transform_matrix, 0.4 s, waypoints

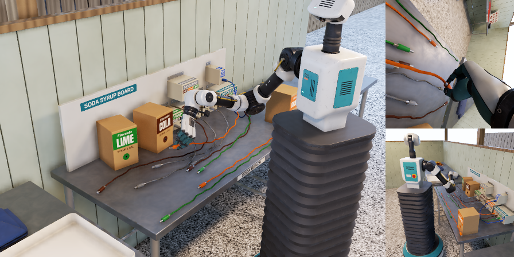R 482 -324 151, 61 -17 -78, 3 98 -20, 4, tips 14 33 124, 17 58 125, 7 45 63, -10 43 56, -22 42 51. Base. Camera 1140 1201 1053, -39 -81 -44, -90 43 1
matrix: -0.795 0.026 0.606 0.482 -0.100 0.980 -0.173 -0.324 -0.598 -0.198 -0.776 0.151; gripper: 0.004; thumb: 0.014 0.033 0.124; index: 0.017 0.058 0.125; middle: 0.007 0.045 0.063; ring: -0.010 0.043 0.056; little: -0.022 0.042 0.051
base: 0.000 0.000 0.000

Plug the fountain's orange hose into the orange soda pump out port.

matrix: -0.795 0.026 0.606 0.482 -0.100 0.980 -0.173 -0.324 -0.598 -0.198 -0.777 0.151; gripper: 0.000; thumb: 0.017 0.047 0.120; index: 0.018 0.046 0.121; little: -0.021 0.041 0.051
base: -0.001 -0.001 -0.005
